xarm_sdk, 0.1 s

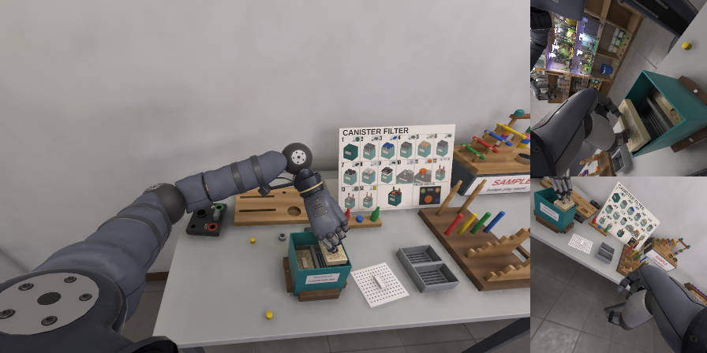R 385 -370 291, 0 0 -100, 85 53 0, 22, tips 16 21 124, 15 73 125, 6 43 74, -10 40 66, -21 39 60. L 496 94 155, 30 -39 -87, 79 61 0, 15, tips 16 -25 124, 15 -65 125, 6 -45 63, -10 -43 56, -22 -42 51. Base. Head 33 39. Camera 123 46 628, 66 43 -62, 54 -84 0
right.set_servo_cartesian([385.1, -370.1, 291.1, -180.0, 0.0, 121.7])
right.set_gripper_position(196)
right.move_thumb(15.5, 21.0, 124.1)
right.move_index(15.0, 72.9, 125.4)
right.move_middle(6.4, 43.2, 73.7)
right.move_ring(-9.8, 40.2, 65.6)
right.move_little(-21.0, 38.7, 59.5)
left.set_servo_cartesian([495.8, 94.4, 155.3, 180.0, 29.8, 127.7])
left.set_gripper_position(131)
left.move_thumb(15.7, -25.4, 123.8)
left.move_index(15.4, -65.5, 125.3)
left.move_middle(6.4, -45.0, 63.1)
left.move_ring(-9.8, -42.8, 55.8)
left.move_little(-21.8, -42.0, 50.9)
base.move(0.0, 0.0, 0.0)
head.move(33.0, 38.6)

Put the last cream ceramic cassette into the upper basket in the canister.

right.set_servo_cartesian([384.9, -369.8, 291.3, -180.0, 0.0, 121.7])
right.move_thumb(15.4, 21.1, 124.1)
right.move_index(14.8, 72.5, 125.4)
right.move_middle(6.3, 43.4, 73.7)
right.move_ring(-9.9, 40.3, 65.5)
right.move_little(-20.6, 38.7, 59.5)
left.set_servo_cartesian([495.1, 93.8, 132.2, 180.0, 29.8, 127.7])
left.set_gripper_position(5)
left.move_thumb(16.6, -36.4, 121.0)
left.move_index(16.2, -54.2, 122.4)
left.move_middle(6.4, -45.0, 63.0)
left.move_ring(-9.9, -43.0, 55.4)
left.move_little(-21.4, -42.0, 51.0)
